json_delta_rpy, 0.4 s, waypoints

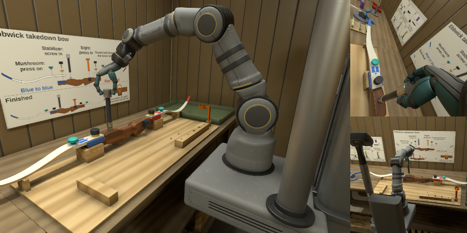R 582 71 247, -1 -2 -100, 84 54 -1, 32, tips 13 17 105, 20 61 105, 5 62 105. Base. Camera -30 577 388, 50 -82 -29, -85 -53 3

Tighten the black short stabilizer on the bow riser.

{"arm": {"position": {"x": 1.4, "y": -1.2, "z": 0.9}, "rotation": {"roll": 1.1, "pitch": -0.4, "yaw": 43.0}, "grip": 0.27, "thumb": {"thumb_x": -0.3, "thumb_y": 4.0, "thumb_z": 0.1}, "index": {"index_x": 0.0, "index_y": -7.0, "index_z": 0.0}, "middle": {"middle_x": 0.0, "middle_y": -6.2, "middle_z": 0.0}}, "base": {"forward": -0.1, "left": 0.0, "turn_left": 0.0}}
